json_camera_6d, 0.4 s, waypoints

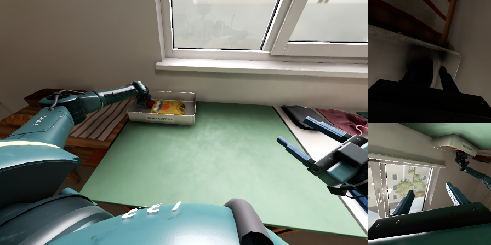R 300 24 328, -42 -60 68, -82 57 -1, 81. L -253 -140 805, -16 10 98, 10 -99 12, 52. Base. Head 22 42. Camera 474, 0 -74 -67
{"right": {"position": [0.300, 0.024, 0.328], "rotation": [0.380, 0.559, 0.737, -0.823, 0.568, -0.006], "gripper": 0.081}, "left": {"position": [-0.253, -0.140, 0.805], "rotation": [-0.983, -0.115, -0.144, 0.099, -0.988, 0.116], "gripper": 0.052}, "base": [0.000, 0.000, 0.000], "head": [0.386, 0.732]}

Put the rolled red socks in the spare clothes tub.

{"right": {"position": [0.300, 0.024, 0.328], "rotation": [0.380, 0.559, 0.737, -0.823, 0.568, -0.006], "gripper": 0.081}, "left": {"position": [-0.256, -0.141, 0.804], "rotation": [-0.983, -0.115, -0.144, 0.099, -0.988, 0.116], "gripper": 0.071}, "base": [0.000, 0.000, 0.000], "head": [0.384, 0.732]}
